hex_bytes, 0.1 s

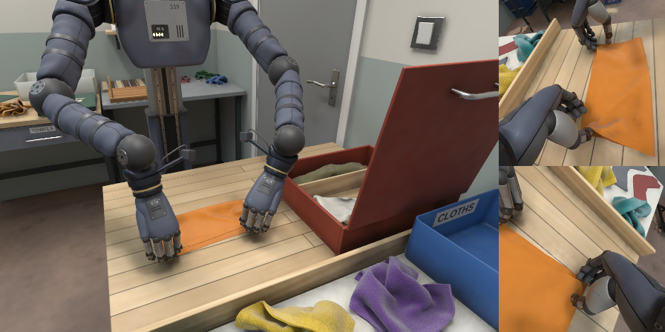R -178 474 532, -11 95 30, 51 31 -80, 28, tips 15 26 124, 21 68 126, 4 68 125, -12 69 122, -28 70 109. L 9 475 627, -14 95 28, 44 -20 87, 27, tips 15 -26 124, 21 -68 125, 4 -68 125, -13 -68 122, -27 -70 109. Base. Camera 1304, 0 46 89, 100 -1 0

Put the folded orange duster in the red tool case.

7F78407DD800800800B6E8008008008008008008008008008008008008008008007CB7D87E0800800800B82800800800800800800800800800800800800800800800800800800
